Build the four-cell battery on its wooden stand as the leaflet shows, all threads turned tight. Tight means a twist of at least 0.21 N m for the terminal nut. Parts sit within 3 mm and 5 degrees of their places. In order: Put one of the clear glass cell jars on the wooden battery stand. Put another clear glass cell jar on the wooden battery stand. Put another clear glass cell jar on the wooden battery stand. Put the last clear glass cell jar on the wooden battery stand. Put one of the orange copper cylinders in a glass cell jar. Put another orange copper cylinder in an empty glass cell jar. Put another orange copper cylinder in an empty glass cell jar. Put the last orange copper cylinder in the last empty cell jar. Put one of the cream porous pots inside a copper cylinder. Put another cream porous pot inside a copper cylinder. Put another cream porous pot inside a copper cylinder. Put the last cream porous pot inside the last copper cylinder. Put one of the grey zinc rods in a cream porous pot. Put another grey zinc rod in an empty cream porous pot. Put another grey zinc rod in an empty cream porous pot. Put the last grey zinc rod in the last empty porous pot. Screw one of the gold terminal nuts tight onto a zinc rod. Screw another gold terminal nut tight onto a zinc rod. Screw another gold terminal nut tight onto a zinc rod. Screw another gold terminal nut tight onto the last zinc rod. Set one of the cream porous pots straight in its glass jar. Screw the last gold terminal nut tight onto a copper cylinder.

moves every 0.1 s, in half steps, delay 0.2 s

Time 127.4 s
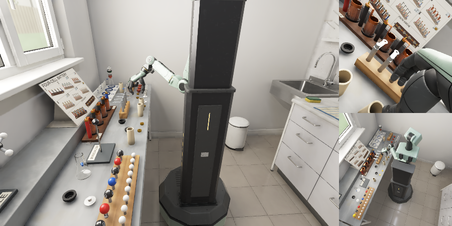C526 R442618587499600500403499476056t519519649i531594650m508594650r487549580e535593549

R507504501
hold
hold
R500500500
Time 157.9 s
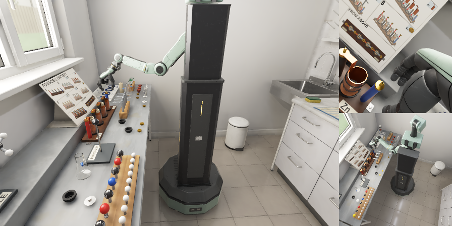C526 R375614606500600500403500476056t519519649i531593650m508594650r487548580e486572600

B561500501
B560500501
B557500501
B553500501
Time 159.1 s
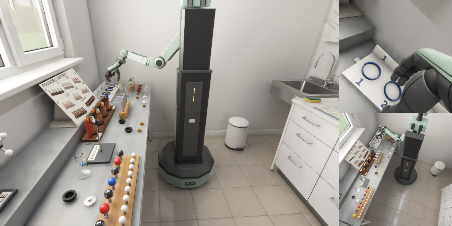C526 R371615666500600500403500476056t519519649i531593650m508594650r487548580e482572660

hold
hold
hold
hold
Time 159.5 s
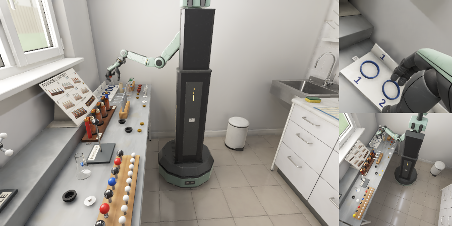C526 R371614666500600500403500476056t519519649i531593650m508594650r487548580e482572661

R503502511
R506502523
R510504541
R515506561
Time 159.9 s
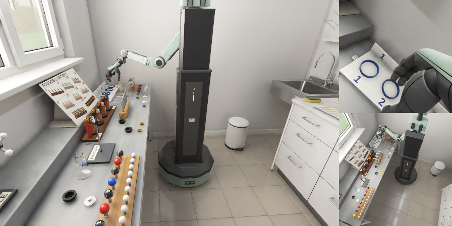C526 R371615669500600500403500476056t519519649i531593650m508594650r487548580e482572662

R520510582
R522512591
R520514582
R515518567
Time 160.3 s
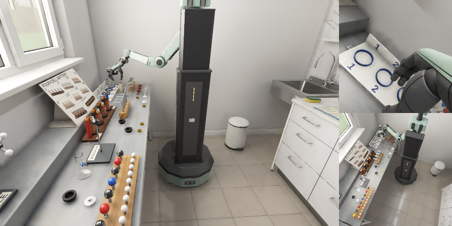C526 R375617685500600500403500476056t519519649i531594650m508594650r487548580e484572669

R511516545
R506510525
R501506510
hold
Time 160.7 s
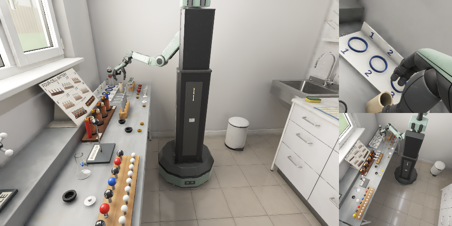C526 R378620696500600500403500476056t519519649i531594650m508594650r487548580e484571674

hold
hold
R501508501500502500500
R501520501
R501532499
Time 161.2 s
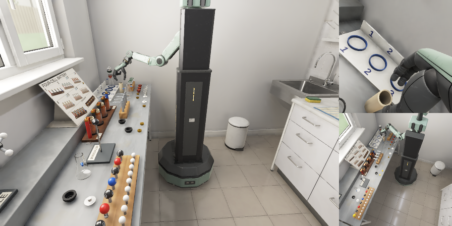C526 R378621696500600500403500476056t519519649i531594650m508594650r487548580e484571674

R503540497t500503500i500498500m500497500
R501536499t500506500i500495500m500494499
R500524500t500506500i500495500
R500510500t500505500i500494500m500495500
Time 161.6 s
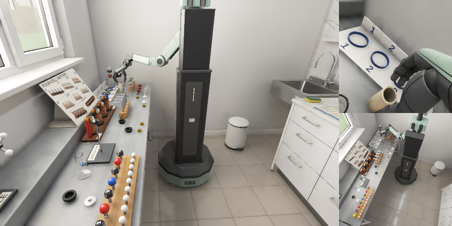C526 R378628696501600500403500476053t519520649i531592650m508592650r487548580e485571674

Rt500504500i500494500m500495500
Rt500504500i500494500m500495500
Rt500504500i500494500m500495500
Rt500504500i500494500m500495500
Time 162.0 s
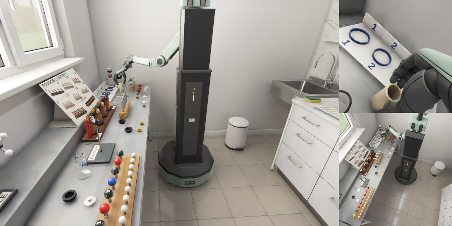C526 R378630696500600500403500476039t519527649i531584650m508585650r487548580e485571674

Rt500499500i500499500m500495500
Rt500505499i500498499m500499499r500500499
Rt501514497i499494498m500496498r500500497
Rt502520495i499492498m500494497r500500496
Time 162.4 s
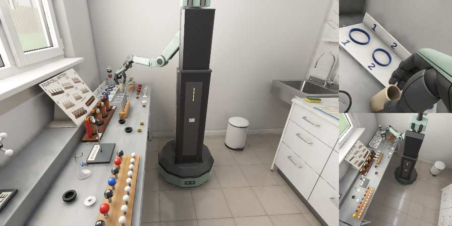C526 R378630696500600500403500476034t519527649i531581650m508580650r487548580e485571674

Rt502518496i499492498r500500496
R501498499t502518496i499490498m500491497r500500497
R500488497r500500497
R500478494r500500497
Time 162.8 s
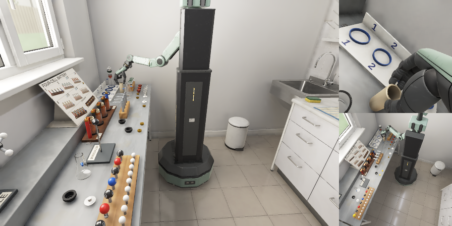C526 R378630696500600500403500476031t520530648i531580650m508581649r487549575e485571674

R500460480t502519495i498490497r500501497
R500446463r500501497
R499438442t502520495i498489497r500501497
R500436426r500501497
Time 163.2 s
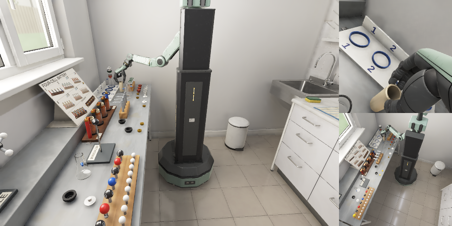C526 R378624693500600500403500477031t520530648i531580650m508581649r487549571e486573671

R499436419
R499436419r500502499
R499436419
R499438417
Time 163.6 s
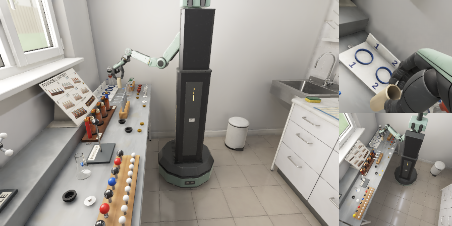C526 R378610677500600500403500477031t520530648i531580650m508581649r487550568e486574664

R497446412
R499456408
R499470402
R499480400
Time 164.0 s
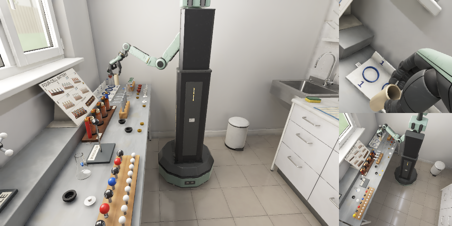C526 R378597658500600500403500477031t520530648i531580650m508581649r487552568e484574656

R499484400
R499482400
R500482398
R500484398
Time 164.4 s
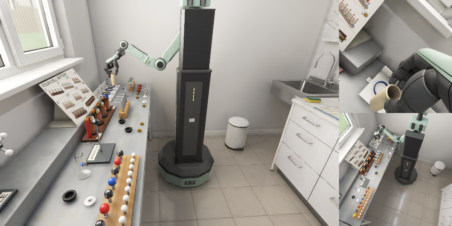C526 R377593636500600500403500477031t520530648i531580650m508581649r487552568e482573646

R499484400
R499482400
R499484400
R500486398
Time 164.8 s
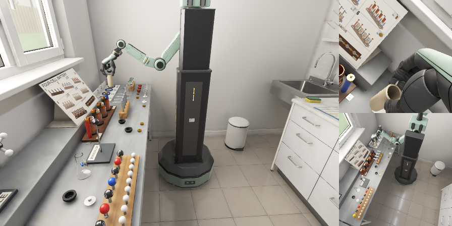C526 R377589613500600500403500477031t520530648i531580650m508581649r487552568e480571635

R500490398
R499500402
R497518418
R500532438
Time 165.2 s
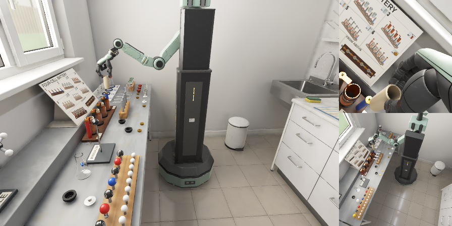C526 R377587590501600500403501477031t520530648i531580650m508581649r487552568e478567624

R500528460
R500518477
R501508490
hold
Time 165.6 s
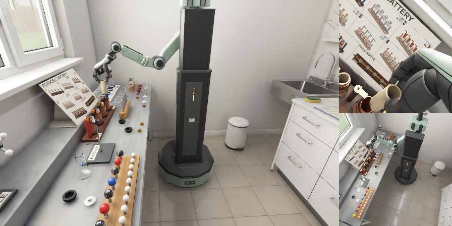C526 R376593578501600500403501477031t520530648i531580650m508581649r487552568e479566620

hold
R499506501497500500500
R497518503
R499534501499500499500
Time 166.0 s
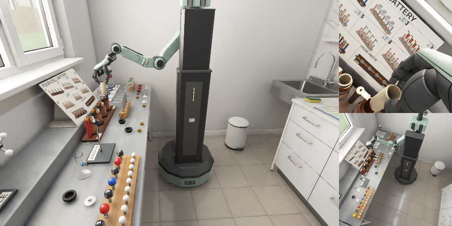C526 R377593577500600500403500476031t520530648i531580650m508581649r487552568e479566620

R500546500
R500552500
R500554500
R501564501
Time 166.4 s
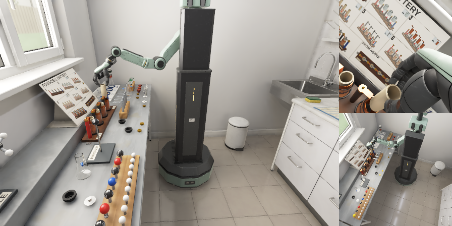C526 R376602577501600499403501476031t520530648i531580650m508581649r487552568e481568621

R501574501
R501570501
R501558499
R501538499
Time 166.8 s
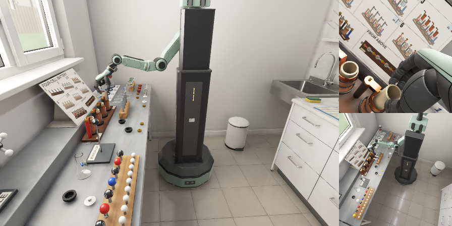C526 R376617578501600499403501476031t520530648i531580650m508581649r487552568e483570622

R500520500
R500508500
hold
hold
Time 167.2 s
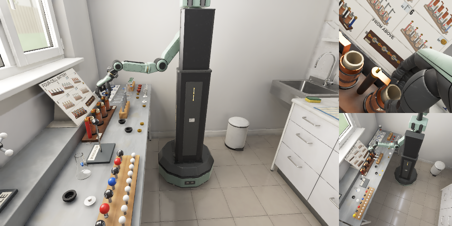C526 R376625577501600499403501476031t520530648i531580650m508581649r487552568e484571622

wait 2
Rt501515497i499492498m500493498
Rt500505499i500497499m500498499
R500500500500502500500t500499500i500501500m500501500
hold
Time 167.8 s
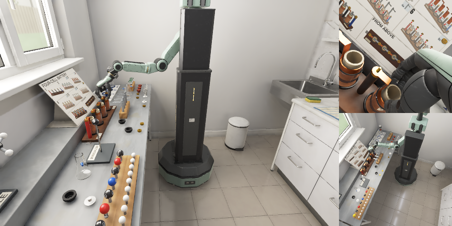C526 R376625577501600499403501476032t519529649i531580650m508581650r487552568e484571622

Ri500501500m500501500
Rt500499500i500501500m500501500
Rt500497500i500503500m500503500
Rt500494500i499508500m500506500r500499503
Rt500496500i499506500m500505500r500499506
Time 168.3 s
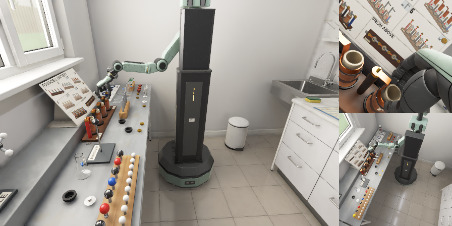C526 R376625577501600499403501477037t519527649i531583650m508584650r487552568e484571622

Rr500499506
R503498500r500499506
R504490501500496500500r500498505
R506476503500492500500r500498504
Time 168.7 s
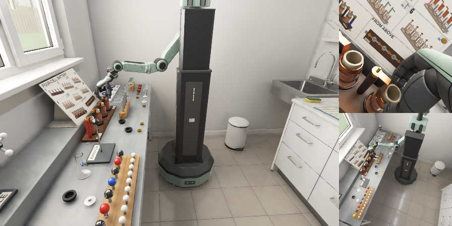C526 R376624577501600499403501477046t519523649i531589650m508589650r487550575e484571622

R513456504500480500500r500499503
R523444506500468500500t500502500i500498500m500498500
R533450507500454500500t500505500i500494500m500495500
R540464509500444500500t500505500
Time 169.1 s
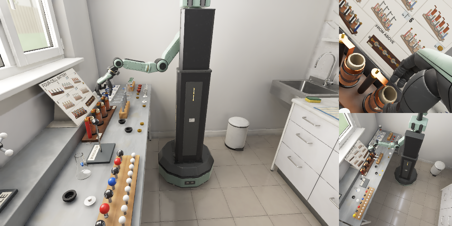C526 R379616578500600499407500463046t519523649i531588650m508588650r487548580e485572624

R541480510500440500500t500505500i500494500m500495500
R542492511500438500500t500504500i500495500m500495500
R544498510500438500500t500504500m500496500
R544500510499438499500t500501500m500499500
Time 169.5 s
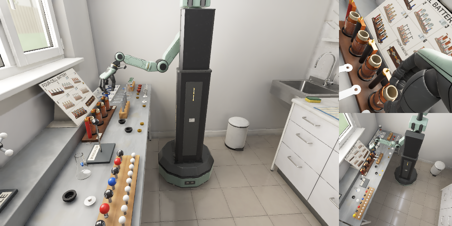C526 R388611580499600500432499427032t519530649i531581650m508582650r487549580e485574629

R542500511500438497500t501507499i500496499m500497499r500500498
R544500510501438499500t500502500i500500499m500499500r500499500
R542500509501438499500t500504499i500499499m500498499r500500499
R542500509500438497500t499498501i500502501m500501501r500500501
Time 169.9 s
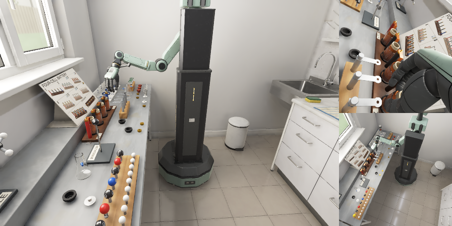C526 R398610582499600500473500404024t520535648i531577649m508578649r487548579e483573632

R541500510500438497500
R541502510501440499500t500498500
R538500510501446499500
R534500506500454497500
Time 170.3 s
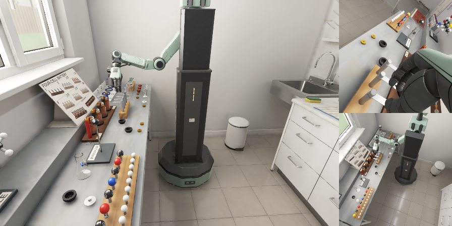C526 R407610584499600500519500402027t519533649i531579650m508579650r487548580e479569632

R523500503500466497500
R514500503501480499500
R507500501501492499500
hold
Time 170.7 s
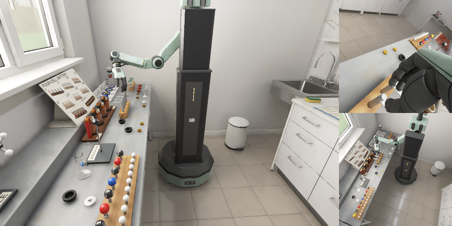C526 R412610585499600500544500410027t519533648i531579650m508579650r487548580e477567631

hold
R499500501500500500500
hold
hold
R501504501
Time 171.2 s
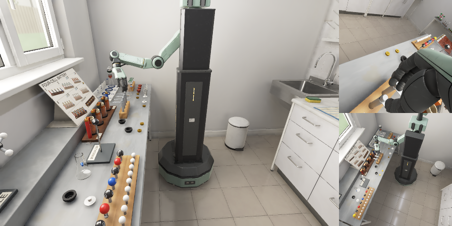C526 R412610585500600500545500411027t519533648i531579650m508579650r487548580e476567630

R501512501
R500524500500502500500
R500534500
R501536501500502500500
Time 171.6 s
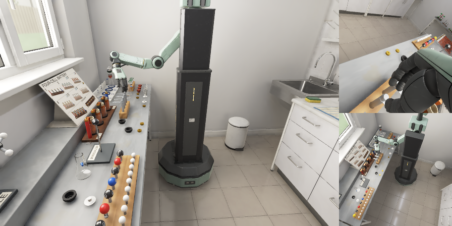C526 R412612585500600500544500410027t519533648i531579650m508579650r487548580e477567631

R500532500t500501501i500497500m500497500
R500524500t500504501i500494500m500494500
R500516500t500505500i500494499m500494499
Rt500506500i500493500m500494500
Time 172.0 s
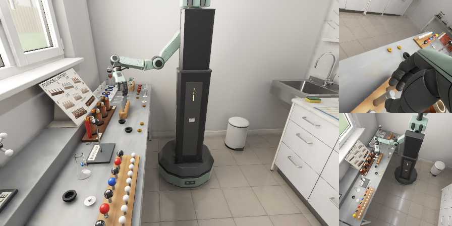C526 R412620585500600500543500410025t519533649i531577650m508578650r487548580e477568631

Rt500506500i500495500m500495500
Rt500505500i500495500m500495500
Rt500506500i500494500m500494500
Rt500501500i500496500m500499500
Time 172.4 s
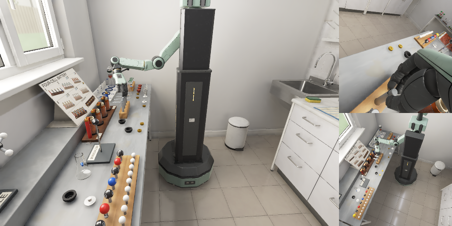C526 R412621585500600500543500410010t520540649i531569650m508570650r487548580e478568631

Rt500507498i499498499m500497498r500500499
Rt501513495i499496497m499495496r500500497
Rt502517494i498494497m499493496r500500496
Ri498493497r500500496
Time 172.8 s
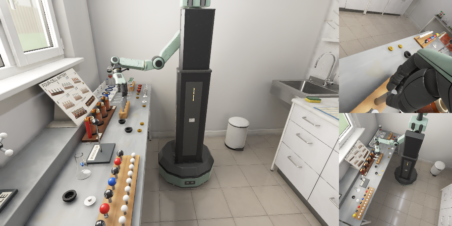C526 R412621585500600500543500410007t519542649i531567650m508569650r487548579e478568631

Rm500492497r500500497
Rr500500497
R501490501r500500497
R501478501500502500500r500501497
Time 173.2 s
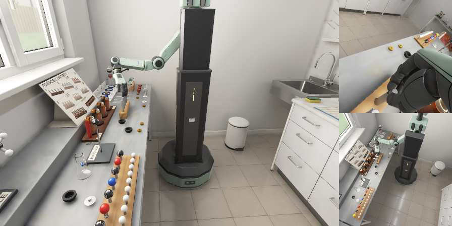C526 R412621585500600500543500410005t520544648i530567650m508569650r487548574e478568631

R500470500500514500500t501514495r500501497
R501466499500530500500
R503478500500552500500r500501497
R503492500500570500500
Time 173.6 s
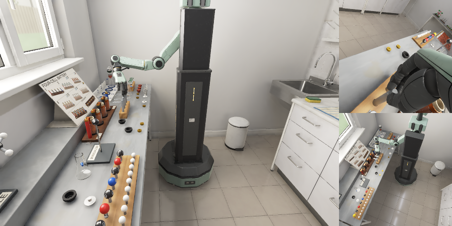C526 R412617585500600500536500407005t520543648i530567650m508569650r487549570e480570632

R503500500500578500500
R503500500500580500500r500502499
R503500500500578500500
R501498499501576501500
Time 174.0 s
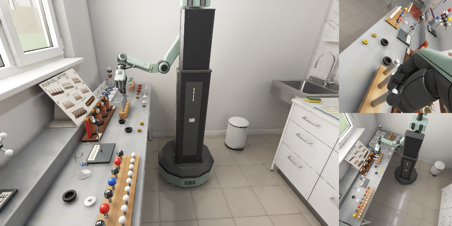C526 R412615585500600500484500401005t520543648i530567650m508569650r487550568e495581635

R501498499501574501500
R501500499501572501500
R501500499501572501500
R501498499501570501500
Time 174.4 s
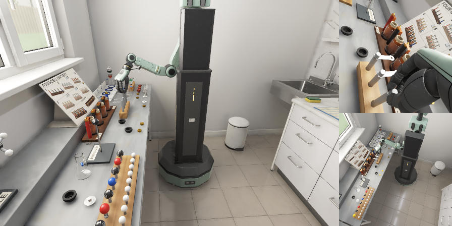C526 R413615585501600500432500427005t520543648i530567650m508569650r487552567e508587635

R500498500501570501500
R500500500501568501500
R501502499501564501500
R500514497503552500500
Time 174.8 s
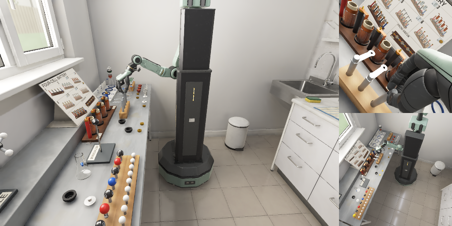C526 R413615585500600500404500472005t520543648i530567650m508569650r487552567e513589632

R500524497501536499500
R500528500500518500500
R500522500501506501500
R500510500
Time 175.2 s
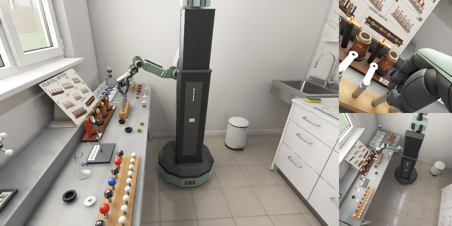C526 R413619585500600500400500507005t520543648i530567650m508569650r487552567e514589629

R501502501
Rt500513496i499493498m500492496
hold
R500500500t500509497i499495498m500494497
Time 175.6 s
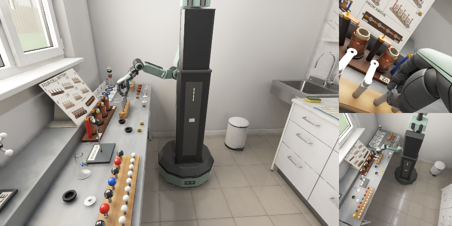C526 R413621585499600500400499508005t520544648i530567650m508569650r487552567e515589629

Rt500503499i499499499m500498499
Rt501500500i500501500m500501500
Ri500501500
R500500500500502500500t500499500i500501500m500501500
